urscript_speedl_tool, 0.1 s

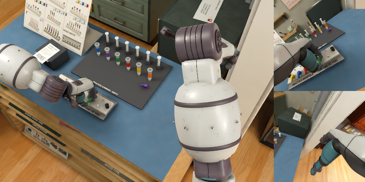R 201 697 545, 0 100 0, 76 0 65, 119, tips 21 -14 152, 30 130 154, 6 130 155. L -235 1132 741, 4 100 2, -57 4 -82, 21, tips 21 -36 153, 33 -77 155, 9 -79 154. Base. Camera 1189, -1 82 57, 100 2 0

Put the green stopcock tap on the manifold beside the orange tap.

speedl(in_tool([0.000, 0.000, 0.000, 0.00, 0.00, 0.00]), a=5) # right
rq_move(0) # right
set_thumb([0.000, 0.000, 0.000]) # right
set_index([0.000, 0.000, 0.000]) # right
set_middle([0.000, 0.000, 0.000]) # right
speedl(in_tool([0.005, -0.004, 0.024, 0.00, 0.00, 0.00]), a=5) # left
rq_move(241) # left
set_thumb([0.000, 0.000, 0.000]) # left
set_index([0.000, 0.000, 0.000]) # left
set_middle([0.000, 0.000, 0.000]) # left
set_base([0.000, 0.000, 0.00])
